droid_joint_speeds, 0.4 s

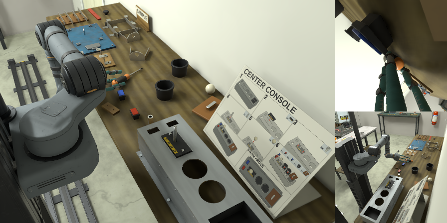R joints -36 -60 81 107 -139 87 -107, 405 509 29, 84 43 -35, -31 -16 -94, 50. Torso joints 839. Base. Camera 76 -640 831, 35 67 -65, 89 -46 -1

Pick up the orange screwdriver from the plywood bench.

[-0.02, -0.09, 0.46, -0.33, -0.22, 0.68, -0.19, 0.61, 0.000, 0.000, 0.000, 0.000]
